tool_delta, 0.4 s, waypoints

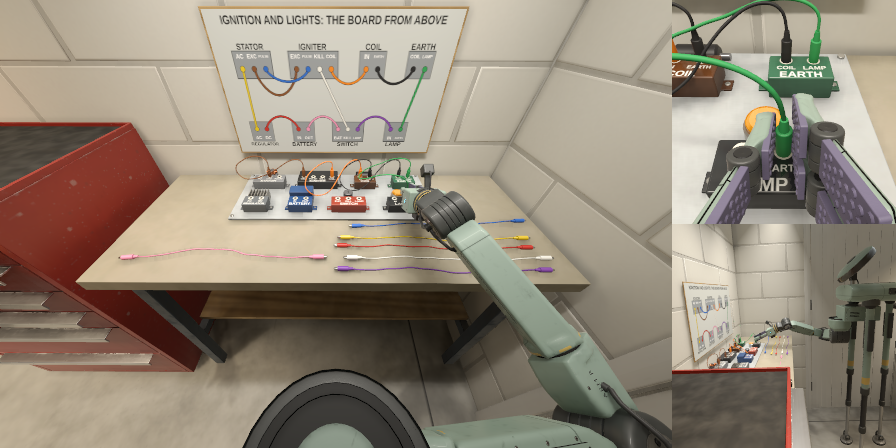R 209 373 540, 1 41 91, 100 -1 -1, 11. Base. Head 0 43. Camera 443, 0 68 73, 100 0 0

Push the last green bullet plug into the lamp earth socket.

R499500501500497501510 B500500500
